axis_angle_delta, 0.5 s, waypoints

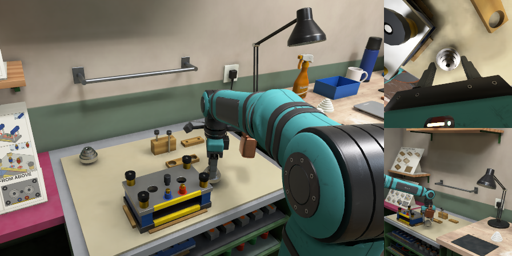R 444 -321 61, 0 0 -100, 64 -77 0, 61. Camera 8 333 601, 56 -69 -45, -77 -64 4

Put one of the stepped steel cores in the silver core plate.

position: 0.0 0.0 -0.3; rotation: 0.56 0.81 -0.16 0.1; gripper: 2.6
